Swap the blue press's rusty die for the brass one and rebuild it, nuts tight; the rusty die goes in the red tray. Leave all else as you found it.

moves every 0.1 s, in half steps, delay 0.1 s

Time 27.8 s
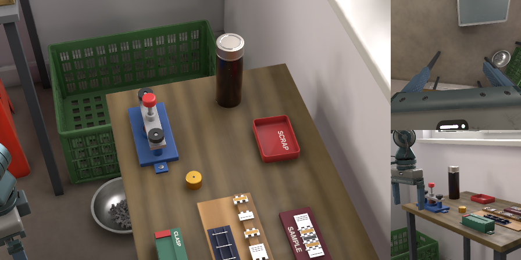C549 R415759405500600500459500591110e349645423

hold
B504500500
B513500500
B525500500
B538500500
B548500500
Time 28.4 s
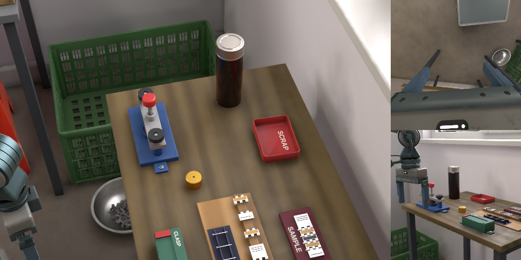C549 R421759408500600500459500591110e354645425

B556500500
B562500500
B565500500
B564500499
B561500499
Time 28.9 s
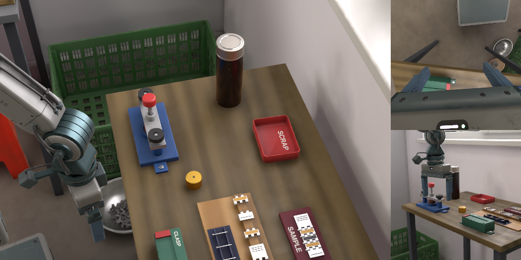C549 R451759422500600500459500591110e381645438

B556500500
B549500500
B539500500
B527500500
B514500500
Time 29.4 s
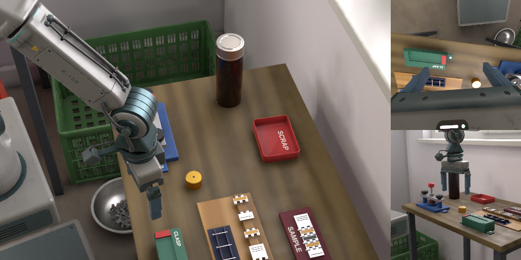C549 R475759433500600500459500591110e407645450

hold
hold
hold
hold
hold
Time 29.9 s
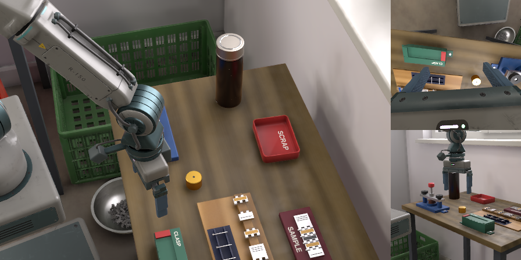C549 R476759434500600500459500591110e410645452

hold
R500498520500514500460
R502496537500532500460
R502496547500562500460
R501498548500588500476
R501498548500600500500
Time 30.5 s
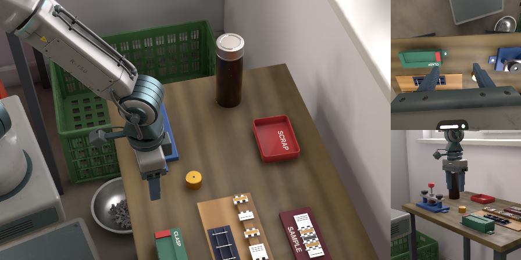C549 R477759440500600500483500598056e410644454

R502498546500602500500
R502500546500602500500
R502500546500604500500
R502500546502604499500
R502502546502604499500
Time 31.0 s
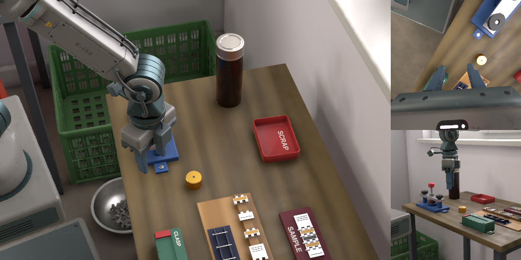C549 R477758453500600499569501572046e409644458

R502504546500604500500
R502504546500602500500
R503504545500602500500
R503506545502604499500
R502508546502604499500
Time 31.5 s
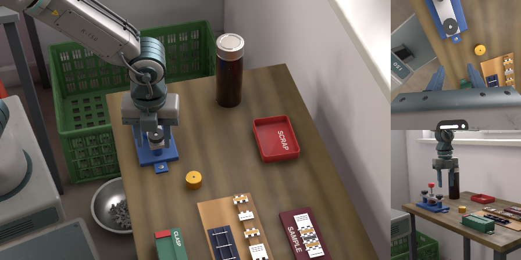C549 R478759465500600500599500485046e410644461

R502510546500604500500
R502512546500604500500
R501516544500596500500
R499514536500566500500
R501512526500536500500e509504529
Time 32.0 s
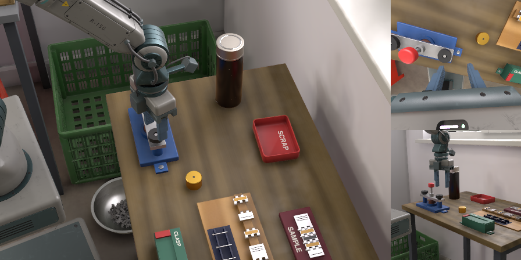C549 R478762477500600500546500411046e414645465

R502512519500520500500e505504544
R500510520500514500500e502504547
R501506511e498504529
hold
hold
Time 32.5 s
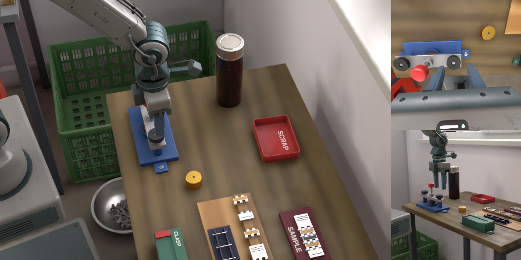C549 R478765483500600500526500403046e415646474

hold
R497510504500500500500
R494522505
R494536505
R495542504
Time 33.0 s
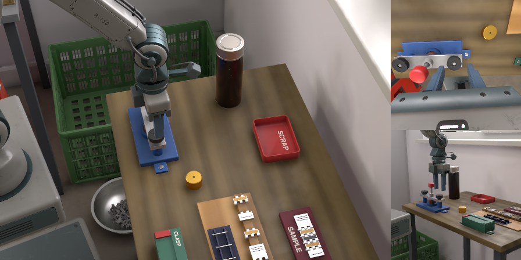C549 R478767483500600500526500403046e416646475

R497538504
R499528503
R500514500
hold
R499500498
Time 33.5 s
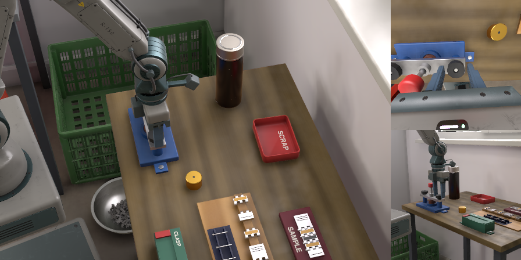C549 R477776484500600500526500403046e422649478

R500500500500500500460
R500500500500500500460
R500500500500500500460
R500500500500500500490
R500500500500492500490
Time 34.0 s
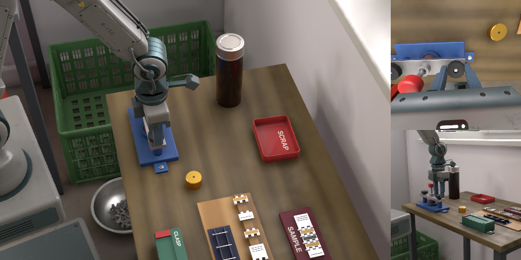C549 R477776484500600500526500403035e422649478

R500500500500454500490
R500500500500412500500
R500500500500392500500
R500500500500388500500
R500500500500388500500
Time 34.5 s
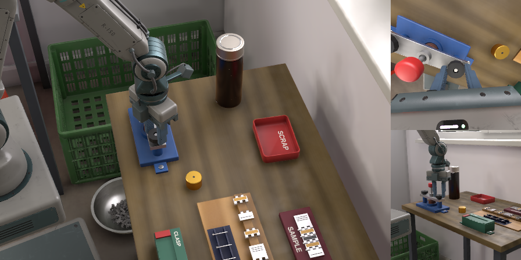C549 R477776484500600500572500430035e422649476

R500500500502388499500
R500500500502388499500
R500500500500388500500
R500500500500388500500
R500500500500388500500
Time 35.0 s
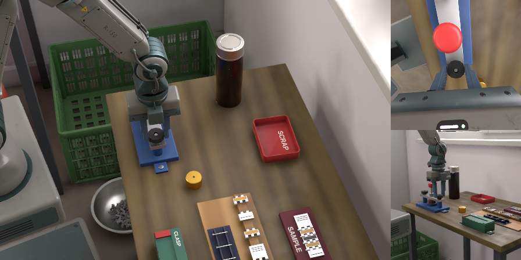C549 R477776484500600500596500527035e423648471

R500500500500388500500
R500500500500388500500
R500500500500388500500
R499500498500388500500
R499500498500388500500
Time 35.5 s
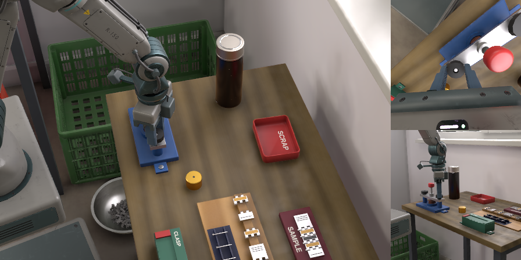C549 R477776484500600500525500597035e424648467

R499500498500386500500
R499500498500386500500e508502474
R499500498500388500500
R499500498500388500500
R499500498500388500500
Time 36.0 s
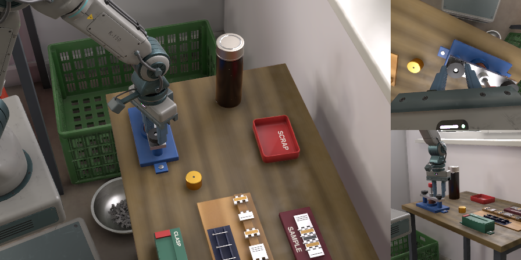C549 R477776484500600500428500570035e426649461

R499500498500388500500
R499500498500388500500
R499500498500388500500
R499500498500388500500e511508466
R499500498500388500500
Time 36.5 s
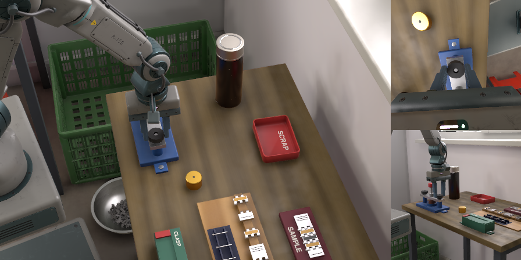C549 R477776484500600500404500473035e428650455

R499498498500388500500
R499498498500388500500
R499498498500388500500
R501498497500388500500
R501498497500396500500
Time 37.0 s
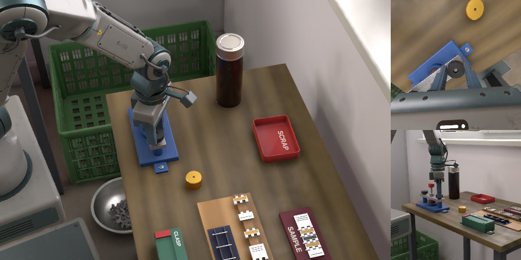C549 R477776484500600500475500403035e431653445

R501498497500434500500
hold
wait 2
R500500500500500500500
hold
hold
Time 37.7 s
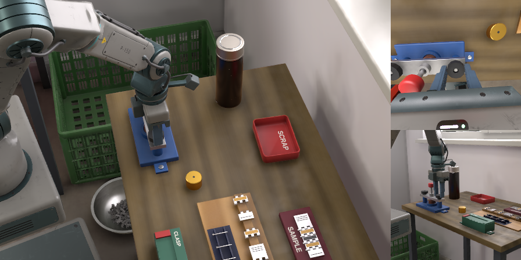C549 R477776484500600500525500403035e433655439

hold
R499500498500502500510
hold
R500500500500500500500
hold
R500500500500518500500
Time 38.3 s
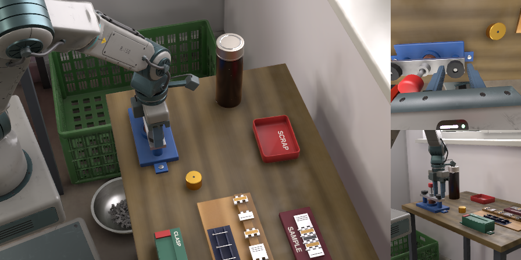C549 R477776484500600500525500403045e433655440

R499500498500566500500
R500500500500604500500
R500500500500618500500
R500500500500620500500
R500500500500620500500
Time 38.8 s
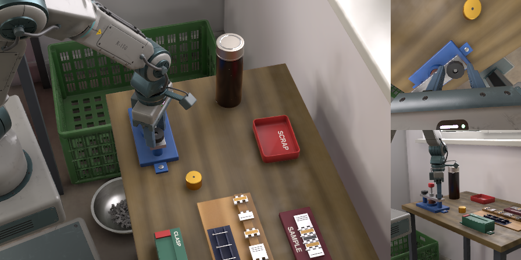C549 R477776484500600500451500413045e430652447

R500500500500620500500
R500500500498620501500
R500500500498620501500
R501500502500618500500
R500500500500618500500
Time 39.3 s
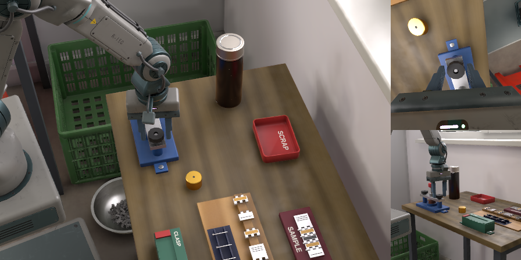C549 R477776484500600500400500506045e427650457

R499500498500620500500
R500500500500620500500
R500500500500620500500
R500502500500620500500
R500502500500620500500
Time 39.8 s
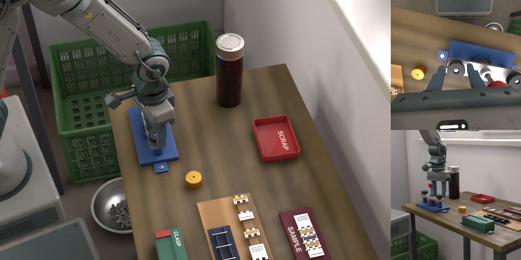C549 R477776484500600500462500592045e425649464

R500500500500620500500
R500500500500620500500e497500512
R500500500500620500500
R500500500500620500500
R499500503500620500500
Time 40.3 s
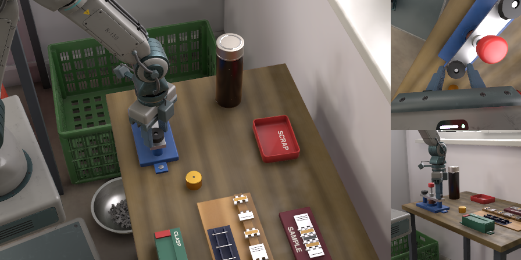C549 R477776484500600500567500575045e424648468

R498500501500620500500
R500502500500620500500
R500502500500620500500
R500500500500620500500
R500500500500620500500
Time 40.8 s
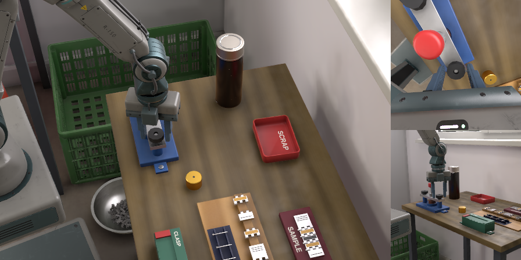C549 R477776484500600500596500473045e423649474

R500500500500620500500
R500502500500620500500
R500502500500600500460
R500500500500554500460
R500500500500518500463
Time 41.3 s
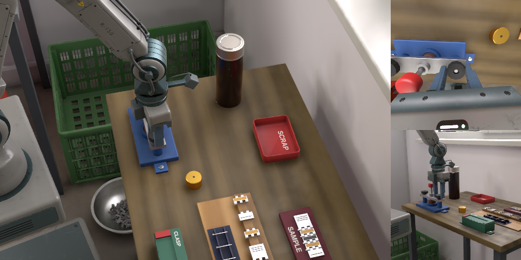C549 R477777484500600500529500404035e422649480

hold
R500498500500480500500
R500498500500434500500
R500498500500396500500
R500498500500382500500
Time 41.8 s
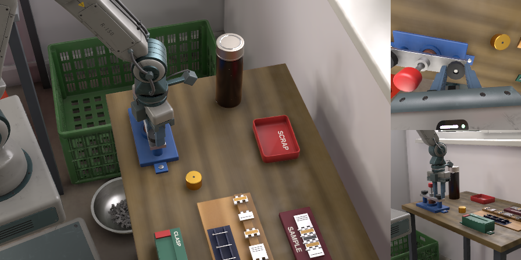C549 R477777484500600500555500416035e422649479

R500498500500380500500e506498471
R500498500500380500500
R500498500500380500500
R500498500500380500500
R500496500500380500500
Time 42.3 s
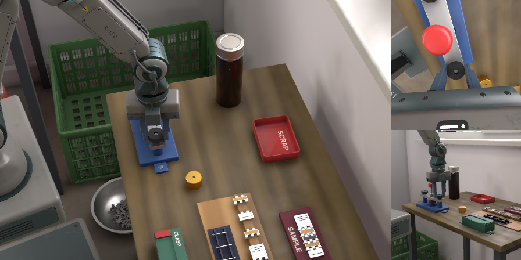C549 R477777484500600500599500512035e423649473

R500496500500380500500
R500496500500380500500
R500496500500380500500
R500496500500380500500
R500496500500380500500
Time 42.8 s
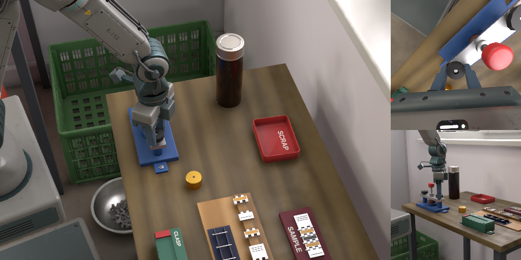C549 R477776484500600500533500595035e425649468

R500496500500380500500
R500496500500380500500e504500471
R500496500500380500500
R499496498500380500500
R499496498500380500500
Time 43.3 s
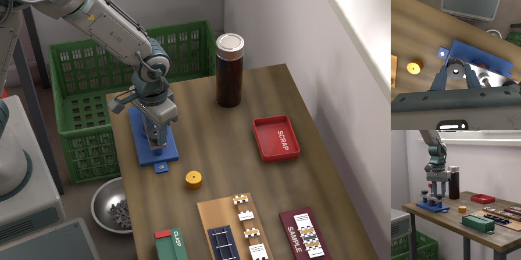C549 R477776484500600500429500571035e426649462

R499494498500378500500
R499494498500378500500
R499494498500380500500
R499494498500380500500
R499494498500380500500
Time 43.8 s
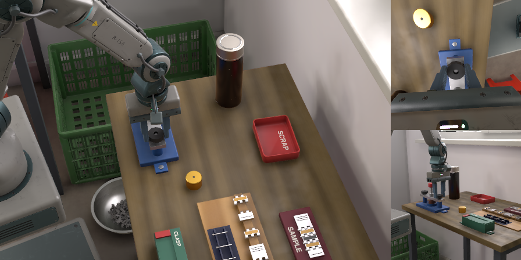C549 R477776484500600500406500467035e428650455

R499494498500380500500e510510460
R499494498500380500500
R499494498500380500500
R499494498500380500500
R502494499500400500500
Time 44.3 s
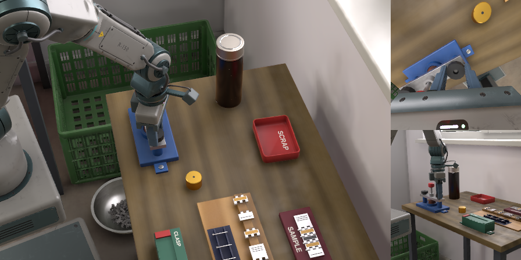C549 R477776484500600500489500401035e431653445

R502494499500444500500
hold
hold
R500500500500500500500
hold
hold
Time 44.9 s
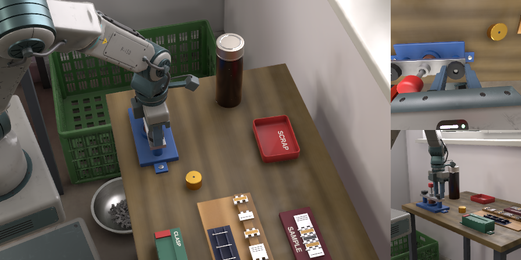C549 R477776484500600500526500403035e433655440

hold
R500500500500502500510
hold
hold
R499498498500532500500
R499496498500580500500
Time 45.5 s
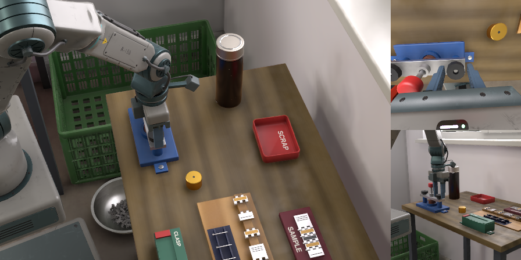C549 R477776484500600500522500403045e433655440

R500494500500610500500
R501496502500618500500
R500500500498620501500
R500500500498620501500
R500500500500620500500
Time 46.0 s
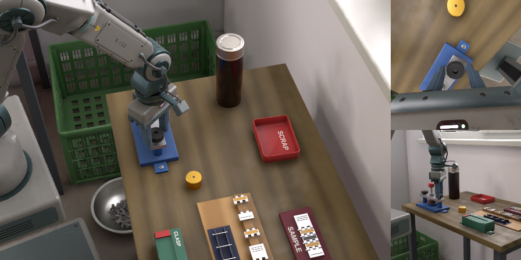C549 R477776484500600500428500431045e429651450

R500500500500620500500
R500500500500620500500
R501500502500620500500
R498500501500620500500
R500500500500620500500
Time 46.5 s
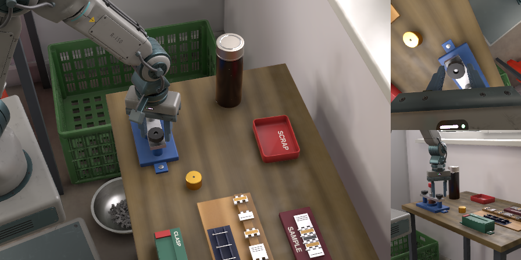C549 R477776484500600500406500535045e427649459

R500500500500620500500
R500500500500620500500
R500500500500620500500
R500500500500620500500
R500500500500620500500
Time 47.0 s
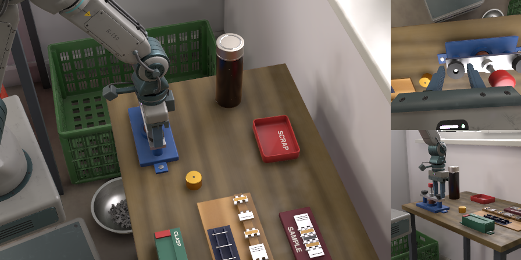C549 R477776484500600500490500600045e425648465

R500500500500620500500e497500512
R500500500500620500500
R499500498501620502500
R498500501500620500500
R500500500500620500500
